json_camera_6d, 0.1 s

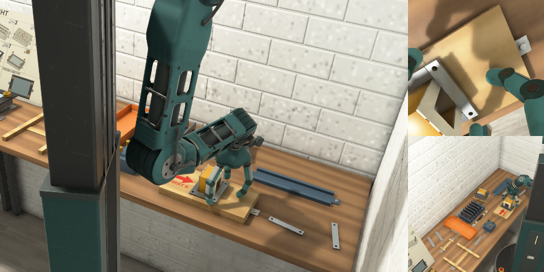R 74 144 1219, 0 88 48, 11 48 -87, 93, tips 0 -71 152, 19 11 156, -62 36 153. Base. Camera 794, 9 -85 -52
{"arm": {"position": [0.074, 0.144, 1.219], "rotation": [0.994, -0.050, 0.095, 0.107, 0.478, -0.872], "gripper": 0.093, "thumb": [0.000, -0.071, 0.152], "index": [0.019, 0.011, 0.156], "middle": [-0.062, 0.036, 0.153]}, "base": [0.000, 0.000, 0.000]}

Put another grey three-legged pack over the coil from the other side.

{"arm": {"position": [0.074, 0.125, 1.210], "rotation": [0.994, -0.051, 0.095, 0.108, 0.478, -0.871], "gripper": 0.086, "thumb": [0.000, -0.072, 0.153], "index": [0.009, 0.005, 0.153], "middle": [-0.062, 0.035, 0.153]}, "base": [0.000, 0.000, 0.000]}
